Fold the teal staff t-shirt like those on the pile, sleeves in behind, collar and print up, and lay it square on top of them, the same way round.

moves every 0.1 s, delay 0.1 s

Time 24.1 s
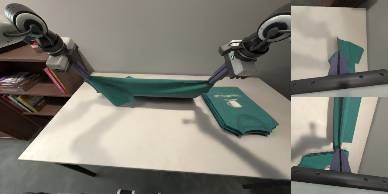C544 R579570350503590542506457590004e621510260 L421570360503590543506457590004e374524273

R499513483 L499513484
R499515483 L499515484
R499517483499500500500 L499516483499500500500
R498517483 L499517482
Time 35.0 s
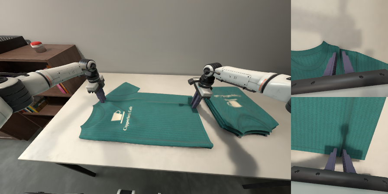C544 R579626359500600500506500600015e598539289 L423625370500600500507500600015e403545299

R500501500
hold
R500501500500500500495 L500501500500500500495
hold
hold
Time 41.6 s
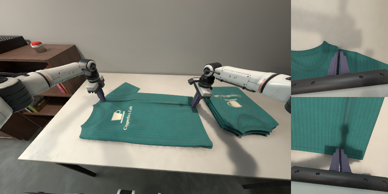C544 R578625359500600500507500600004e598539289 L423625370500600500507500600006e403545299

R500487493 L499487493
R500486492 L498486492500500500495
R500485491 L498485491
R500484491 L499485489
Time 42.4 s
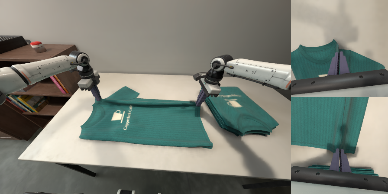C544 R579613351500600500506500600004e607532283 L422613361500600500507500600004e392539293

R499482483498500500500e508488492 L498482482
R499481481498500500500e510488489 L498481481498500500500
R499480479498500500500 L498481480498500500500
R499480479498500500500 L499480480498500500500
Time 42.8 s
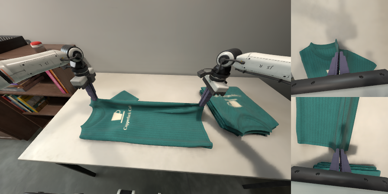C544 R578604343500600498507502600004e611527278 L421604353500600498507502600004e387535289

R498481479498500500500 L499481479498500500500
R498480479498500501500 L498480479498500500500
R499480478498500501500 L498480478497500500500
R499480478497500500500 L499480478
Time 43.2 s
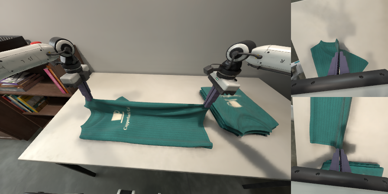C544 R577596333499600496507504600004e616523273 L421596344500600496507504600004e382532284

R498481478 L499481478498500500500
R498481478498500500500 L498481478498500500500e491491488
R499481478498500500500 L498481478498500500500
R499481478498500500500 L498481478497500500500
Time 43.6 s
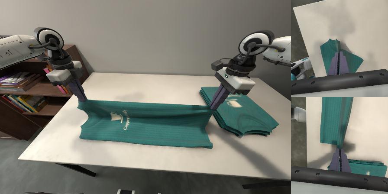C544 R577587324499600493507507600004e620520267 L420587335500600494507506600004e378529279

R499482479497500500500 L498482479
R499483480 L499483480498500501500
R499483480498500500500e504493490 L499483481498500501500
R499484481e503491490 L499484481498500500500
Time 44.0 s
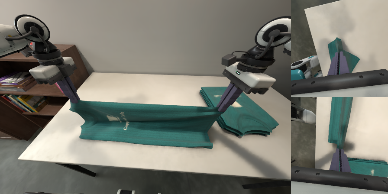C544 R576579314499600491507509599004e622518262 L420579325499600491507509599004e375527274

R499485482498500500500e503495492 L498485482498500500500
R499486482 L498486482498500500500
R499486484498500500500 L499486484
R499487485 L499487485499500500500
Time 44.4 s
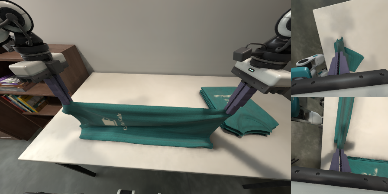C544 R576572306499599489507511599004e624516257 L419572317499599489507511599004e372526270

R499488486 L499488485498500500500
R499488486499500500500 L499489487
R499489488 L499490488
R499491488498499500500 L499490488499500500500
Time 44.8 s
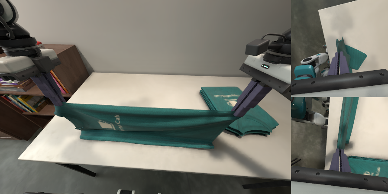C544 R575567300499599488507512599004e626515255 L419567311499599488507512599004e371525268

R500492490 L499491489
R500493491499500500500 L499493491499500500500e499495496
R500495495 L500496495
R500498498
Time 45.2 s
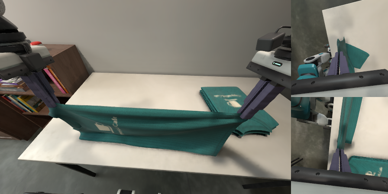C544 R575564296499599487506513599004e626515253 L418564307500599487507513599004e370524265

hold
hold
hold
hold
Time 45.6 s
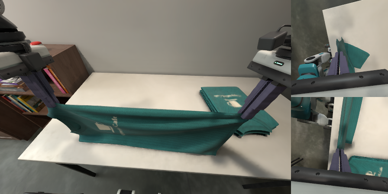C544 R575563296499599486506514599004e626514252 L418564307500599486507514599004e370523265

hold
hold
hold
hold
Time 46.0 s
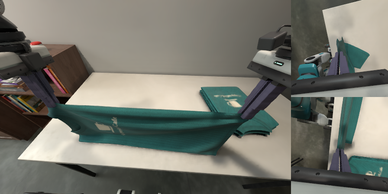C544 R575563296499599486506514599004e626514252 L418564307500599487507513599004e370523265

hold
hold
R500500500
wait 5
R500502504 L500501504
R501504508499500500500 L500503508
R501506510 L500505510
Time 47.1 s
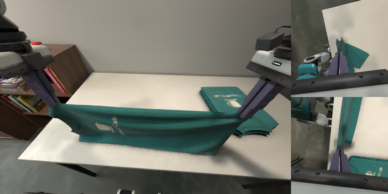C544 R575564297499599486506514599004e626515253 L418564308500599487507513599004e370523266

R501507510 L501505510
R501507510 L501505511500500501500
R501507511500500500500 L501506511
R501508512499500500500 L501507512500500500500
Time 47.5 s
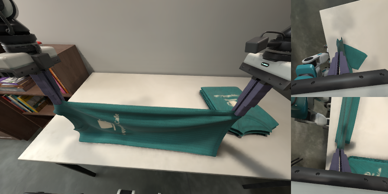C544 R575567301499599485507515599004e625515256 L419566313499599486507514599004e372523269

R501509512e496498506 L500507512
R501510511 L500508513
R501510512499500500500 L501509513
R501512512 L501510513
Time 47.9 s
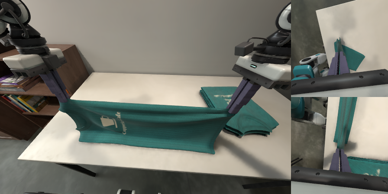C544 R576571307499599484507516598004e623515259 L419570318499599486507514599004e373524272

R501514512 L501511514
R501515512 L501512514499500500500
R501516512499500500500 L501513514
R501516513 L501514514
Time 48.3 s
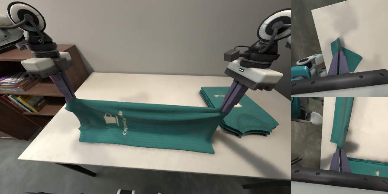C544 R576577312499599483507517598004e621516263 L419575324499599485507515599004e376525275

R501516513499500500500 L501514514
R501517513 L500514515
R501517514499500500500 L501515516500500500500e508500510
R501517514 L501516516
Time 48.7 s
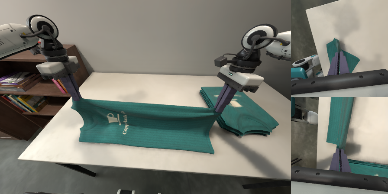C544 R576585318498598481507519598004e619519267 L420581331499599484507516599004e378527279

R501517514 L501515516500500500500
R501517514499499500500 L501516515
R501517514 L501517516
R501516515499500500500 L501517516499500501500
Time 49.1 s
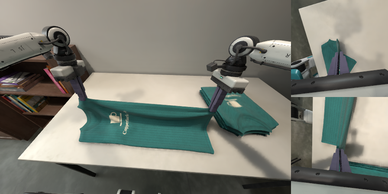C544 R577593324498598479506521598004e616522273 L420589338499599484507516598004e382528284

R502516515 L501517516
R502516515 L501517516
R501515515500500499500 L501517516
R501514516 L501516516501500500500
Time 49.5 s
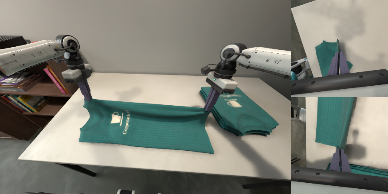C544 R577600331498598478506522597004e612525278 L421596345499598482507518598004e387531289

R501513517501500500500 L501517517502500500500
R501512518 L501516517
R501511518502500500500 L501516516
R502511517 L501515515502500500500
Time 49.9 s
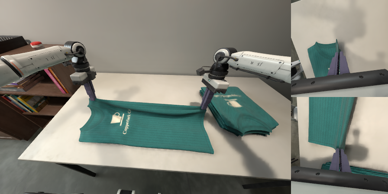C544 R578605338498598479506521597004e606529283 L421603352499599484507516598004e392534293

R501512515 L501515514
R501512514501500500500 L501514513502500500500
R501512513502500499500 L500514512
R501512511502500499500 L500514510501500500500
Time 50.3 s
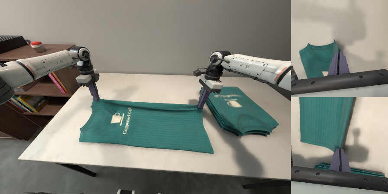C544 R578611345498598480507520598004e601532287 L422610358499599486507514599004e397537297

R501511509502499500500 L501513509
R501511508502500500500 L501512509502500500500
R501511509502500500500 L501512508
R500511508 L500511507
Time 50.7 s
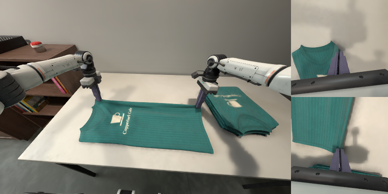C544 R578616349499599483507517598004e598535289 L422616362499599488507512599004e401540299

R500511506501500499500 L500511506501500500500
R501510506502500499500 L500510506
R500509505502500500500 L500509505501500500500
R500509504 L500508505
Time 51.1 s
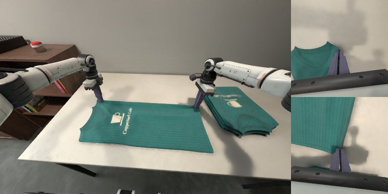C544 R579620352499599485506515599004e596538290 L422620365500599489507511599004e404542300

R501508504501500500500 L501508504501500500500
L501505502
hold
R500500500
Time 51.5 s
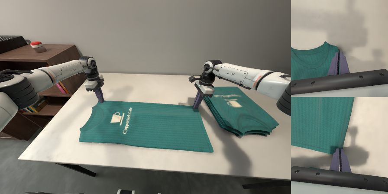C544 R579623353499599486506514599004e594539291 L422623366500599490507510599004e406544301

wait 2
R500500500500500500514 L500500500500500500514
R500500500500500500510 L500500500500500500510
R500499500501500500500 L500499501
R500499501501500500520 L500499501501500500519
R500498501 L500498501
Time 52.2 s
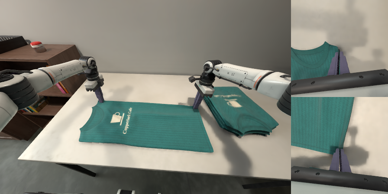C544 R579623353499599487507513599013e595539291 L422623366500599490507510599004e406544301

R500497502501500500513 L499498502501500500517
R500496504502500500500 L501497503502500500500
R501496505503500500507 L501496505503500500516
R500495506503500500500 L501495507503500500500
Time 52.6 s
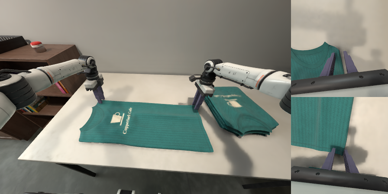C544 R579622354499599489507512599031e595539290 L422622367500600492507508599031e405543300

R500494506503500500504 L500494506503500500504
R499492504503500500500 L501492504503501500500
R499490501503501500500e506489496 L501490501e496497499
R499488500503502499500 L502488500502502500500e494493498
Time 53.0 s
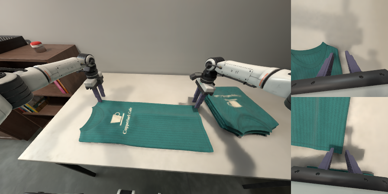C544 R579619356499600493507507600042e597537289 L423619370500600497507503600043e404542300

R498487499503502499504 L503487500502502499504e493490497
R497487498503502500500 L503487499501502499500
R497487497502502500500 L503487499
R497488497501502500500 L504487499501501500500
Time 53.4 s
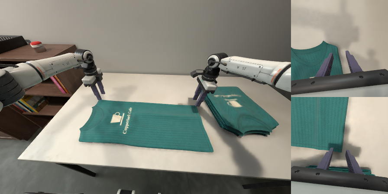C544 R578613356500600498510502600046e601532287 L424613370500600499510501599047e401538299

R497489497501501500500 L503488499501501500500
R498493498 L502493499500501500500
R499498499500500500503
hold
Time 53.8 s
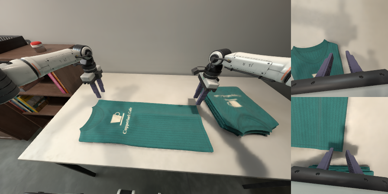C544 R577609355500600500511500599046e603529286 L425609369500600500511500599047e400536298

hold
hold
hold
hold
R494499496500503500500 L506499499500503500500
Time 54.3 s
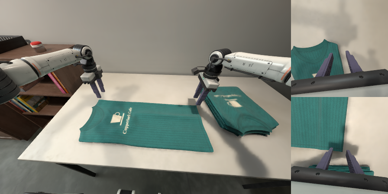C544 R577609355500600500511500599049e603529286 L425609369500600500512500599047e400536298

R487497491501507500500 L512497498500506500503
R484496489501508500500 L516496497500508500500
R483496489500509501500 L517496497499509500500
R481497488500509501500 L518496497499510500500
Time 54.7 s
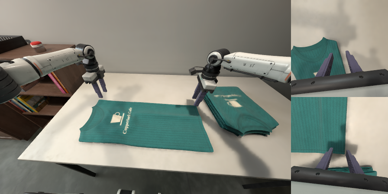C544 R572608352500600501519499598049e604528285 L429608368500600500519500598047e401536299

R479497487501509500500 L519497497500510500500
R478496486501510500500 L521497496500510500500
R477496485500511501500 L522497496499511500500
R476497484500512501500 L523497496499512499500
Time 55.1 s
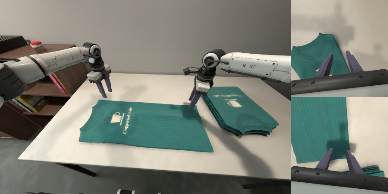C544 R563606346500600502534498594049e605525284 L438606367500600499534501594050e404535300

R474497484500512500503 L524497496499512499500
R473497483500513500500 L525497495499512500500
R472498482501513501500 L526498495499513500503
R472499481501513501500e493492503 L526499495499513500500
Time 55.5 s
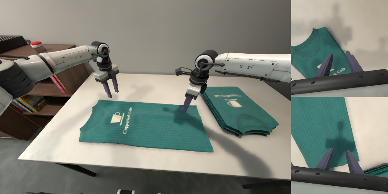C544 R552605339500600502551498586049e603523284 L449605365500600498551502586050e409534303

R471499480500514500500 L527499495499514500500
R469500479500515500500 L529500495500515499500
R468501478500516501500 L530500494500515499500
R466501477500516501500 L532501493499516499500
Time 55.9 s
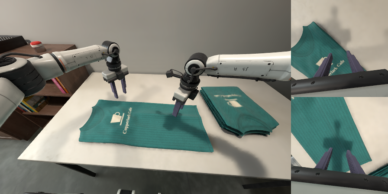C544 R539604330501600504568497573052e599520286 L461604363500600497568503573053e416534305

R464501475500517501500 L533502493499517499500
R463502474500517501500 L534503493500517499500
R463503474500517501500 L534503493500517499500
R464503474501517502500 L533503493500517499500
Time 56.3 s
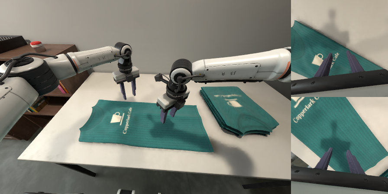C544 R523605319501600504584497554052e591518290 L475605360500600496585502553053e425535307

R466504476501517502500e474493508 L532504493500516499500
R469504479500517501500e473495508 L529504493500516499500
R473505482500517501500e475498507 L525505494499516499500
R478505486500516501500 L521506496499516499500
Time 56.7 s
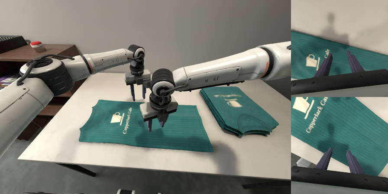C544 R509607308500600505595498530052e579516294 L489607357500600496595501530053e435536308

R483506489500515501500 L518506496500515499500
R486508492500513501500 L514507497501513500500
R489510495500510501500 L511510498500510500500
R491513496500508501500 L509513498500508499500
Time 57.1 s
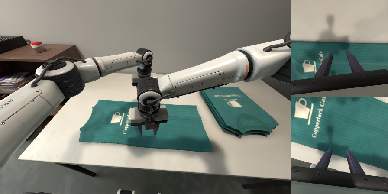C544 R500610303501600505600499508052e570516296 L497610355499600495600501508053e442538308

R493515497500508501500 L507515498500508499500
R496514498500507500500 L505514499500507500500
R498513499500505500500 L503513500500505500500
R499513500 L501513500
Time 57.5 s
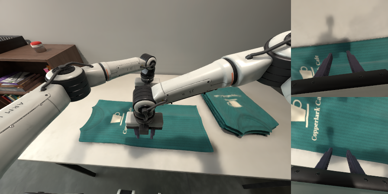C544 R497616302501600505600500496052e566520298 L500616354500600495600500496053e446541308

R500512500 L500512500
R500511500 L500511500
R500510500 L500511500
R500510500 L500510500
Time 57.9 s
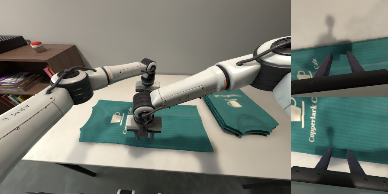C544 R497621302501600505600500494052e565523298 L501621354500600494600500494053e446544307

R500509500 L500508500
R500505500 L500505500500500500497
hold
hold
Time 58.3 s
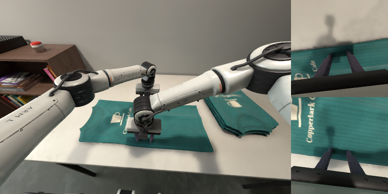C544 R497625302501600505600500494052e564525299 L501625354500600494600500494053e447546307

L500501500500500500496
hold
L499501500500500500503
hold
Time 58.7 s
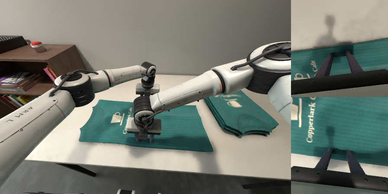C544 R497625302500600505600500494052e564525299 L501625354500600495600500494049e447546307

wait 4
R500501500
R500501500500500500493 L500502500500500500494
R500501500
hold
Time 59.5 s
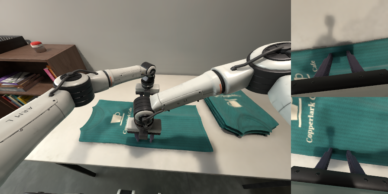C544 R497625302500600505600500494052e564525299 L501625354500600495600500494052e447546307

R500501500500500500504
hold
hold
R500501500500500500494 L500501500500500500494
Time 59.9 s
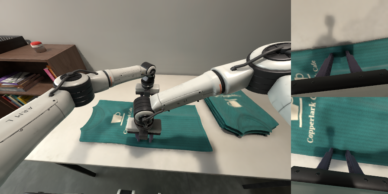C544 R497625302500600505600500494046e564525299 L500625354500600495600500494046e447546307

hold
R500500500500500500494
hold
hold
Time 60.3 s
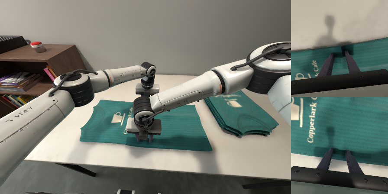C544 R497625302500600506600500494042e564525299 L500625354500600495600500494040e447546307

hold
R500501501500500500494 L500501500500500500494
hold
hold
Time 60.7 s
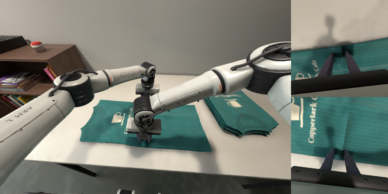C544 R497625302500600505600500494035e564525299 L500625354500600495600500494040e447546307

hold
hold
hold
R500500500500500500494 L500502500500500500494
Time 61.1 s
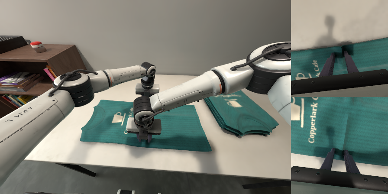C544 R497625302500600505600500494035e564525299 L500625354500600495600500494034e446546307

hold
hold
hold
R500501500500500500494 L500501500500500500494
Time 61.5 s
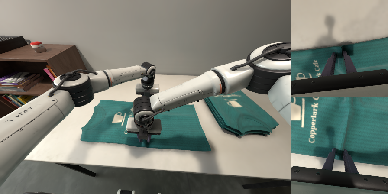C544 R497625302500600505600500494029e564525299 L501625354500600495600500494029e446546307

hold
hold
R500501500500500500494 L500502500500501500494
hold
